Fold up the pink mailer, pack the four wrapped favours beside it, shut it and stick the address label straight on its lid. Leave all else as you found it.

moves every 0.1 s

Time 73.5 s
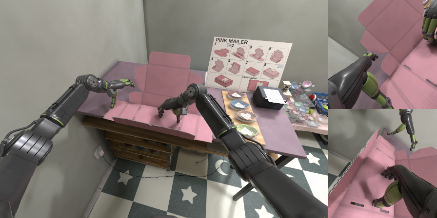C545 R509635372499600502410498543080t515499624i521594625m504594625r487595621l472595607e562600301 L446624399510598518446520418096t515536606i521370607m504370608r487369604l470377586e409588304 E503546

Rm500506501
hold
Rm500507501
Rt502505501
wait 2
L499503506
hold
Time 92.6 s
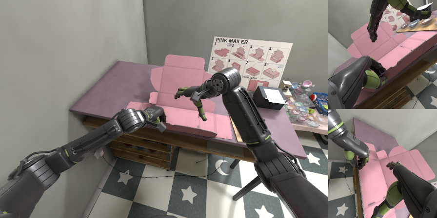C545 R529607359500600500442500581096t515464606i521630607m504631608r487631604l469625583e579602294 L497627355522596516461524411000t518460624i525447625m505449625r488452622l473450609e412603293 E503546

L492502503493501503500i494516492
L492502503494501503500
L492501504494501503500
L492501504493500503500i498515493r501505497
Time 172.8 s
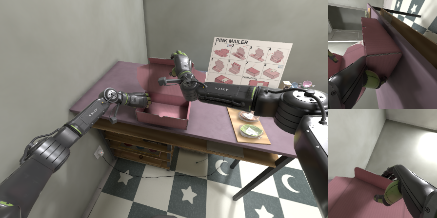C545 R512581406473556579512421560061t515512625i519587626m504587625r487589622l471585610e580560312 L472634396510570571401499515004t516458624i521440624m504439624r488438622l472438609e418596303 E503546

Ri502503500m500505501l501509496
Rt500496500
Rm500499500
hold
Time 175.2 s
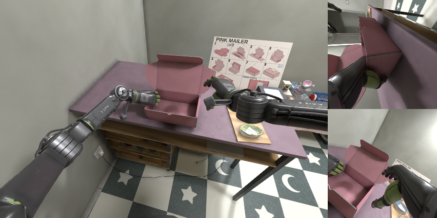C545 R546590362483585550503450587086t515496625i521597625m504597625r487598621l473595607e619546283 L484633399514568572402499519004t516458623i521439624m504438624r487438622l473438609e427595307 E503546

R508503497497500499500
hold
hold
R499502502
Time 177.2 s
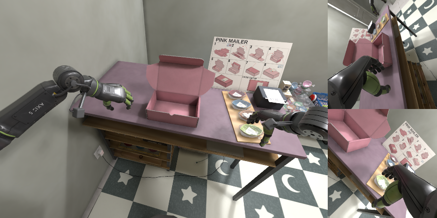C545 R590612333500600505499495600087t515496625i521597625m504597625r487598621l473595607e634550249 L454603358492593535402499480049t515486624i521421626m504421625r487420622l472418609e386578289 E503546

hold
R500502503499500500500
hold
hold
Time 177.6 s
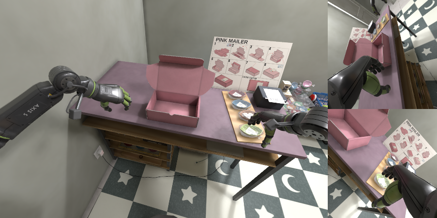C545 R592613332500600503498497600087t515496625i521597625m504597625r487598621l473595607e634550249 L452602356492594534402499478049t515486624i521421626m504421625r487420622l472418609e385577288 E503546

R500499501 L499499502
R500493501e502497481 L499493502e491486490
R500485502e502488482 L499484503e491477490
R500478503e502482482 L499478503e491472490
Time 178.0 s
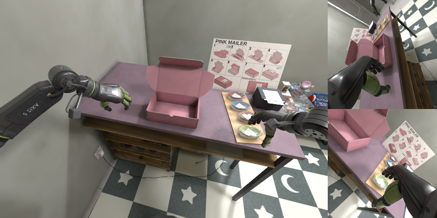C545 R592612332500600504498496600087t515496625i521597625m504597625r487598621l473595607e634549249 L452602356492594534402499478049t515486624i521421626m504421625r487420622l472418609e385576289 E503546

R500477502e502482481 L499477503e491473491
R500479501e503485480 L499479502e491475491
R499484501e503489481 L499483502e491477490
R500489502e502489482 L499488503e491478488
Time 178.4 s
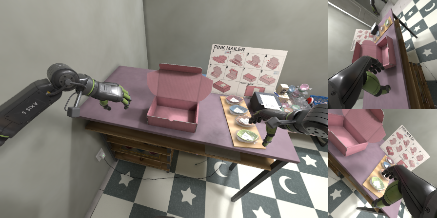C545 R591611332500600504498496600087t515496625i521597625m504597625r487598621l473595607e634549249 L452601356492594534402499478049t515486624i521421626m504421625r487420622l472418609e385577289 E503546

Re502494482 Le491485488
hold
hold
hold
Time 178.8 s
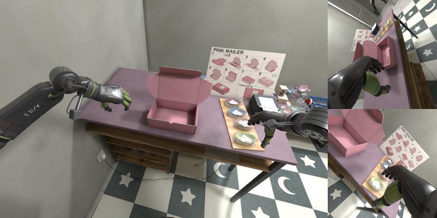C545 R592613332500600503498497600087t515496625i521597625m504597625r487598621l473595607e634550249 L452603356492594534402499478049t515486624i521421626m504421625r487420622l472418609e385578288 E503546

hold
B502501499
B510503494
B524506485
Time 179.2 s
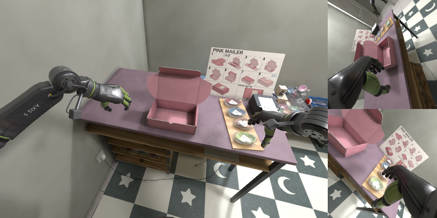C544 R592612333500600504498496600087t515496625i521597625m504597625r487598621l473595607e633550251 L452602357492594534402499478049t515486624i521421626m504421625r487420622l472418609e385578290 E503546

L499503506 B537510476
B545512471
B547512470
B544511472
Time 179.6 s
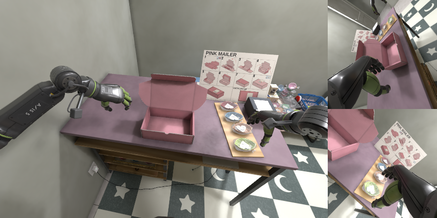C545 R592613333500600503498497600087t515496625i521597625m504597625r487598621l473595607e634550250 L452603357492594533402499478049t515486624i521421626m504421625r487420622l472418609e386578289 E503546

L500498498500499500500 B534509478
B522506488
hold
hold
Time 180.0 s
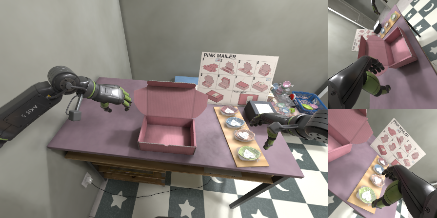C546 R594613327501600503498497600087t515496625i521597625m504597625r487598621l473595607e638551238 L454604351492594532403499477049t515486624i521421626m504421625r487420622l472418609e388577281 E503546

hold
hold
hold
hold
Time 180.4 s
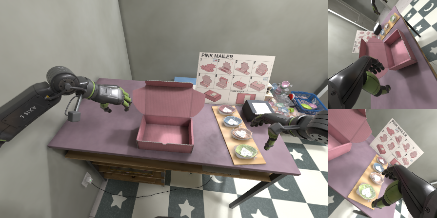C545 R593612329500600504498496600087t515496625i521597625m504597625r487598621l473595607e636551242 L453602353491594534403499477049t515486624i521421626m504421625r487420622l472418609e386577284 E503546

hold
hold
hold
hold
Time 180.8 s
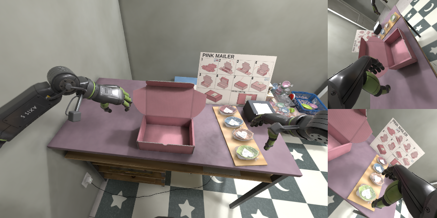C545 R594613328500600503498497600087t515496625i521597625m504597625r487598621l473595607e636551240 L454603352492594533403499477049t515486624i521421626m504421625r487420622l472418609e387577283 E503546

hold
hold
Re500504497 Le495497494
hold
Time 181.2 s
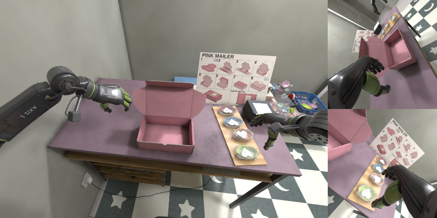C545 R593612328500600504498496600087t515496625i521597625m504597625r487598621l473595607e636552241 L454603352492594533403499477049t515486624i521421626m504421625r487420622l472418609e386577283 E503546

Re500505496
hold
R501502501e500505497 Le496498495
Re500505497 Le496496494
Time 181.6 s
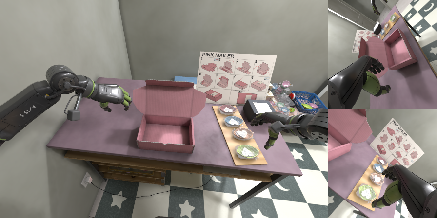C545 R593611328500600504498496600087t515496625i521597625m504597625r487598621l473595607e636553240 L454602352492594533403499477049t515486624i521421626m504421625r487420622l472418609e386577284 E503546

hold
hold
Re500504497 Le495496494
hold
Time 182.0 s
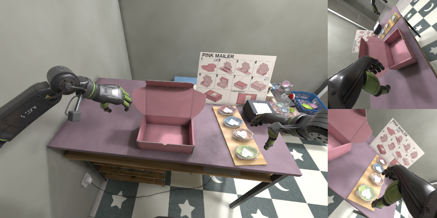C545 R594612328501600504498496600087t515496625i521597625m504597625r487598621l473595607e636555240 L454603352492594533403499477049t515486624i521421626m504421625r487420622l472418609e387577283 E503546

Re500505497 Le495497494
R501502502
Re499504496
hold
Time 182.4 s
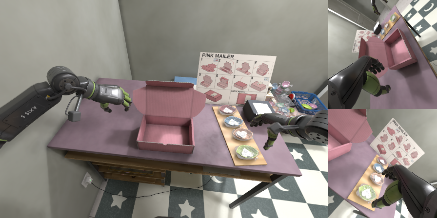C545 R594613328501600503498497600087t515496625i521597625m504597625r487598621l473595607e636558240 L454603352492594533403499477049t515486624i521421626m504421625r487420622l472418609e386577283 E503546

Re499505497
hold
Re500505496
Re499508497
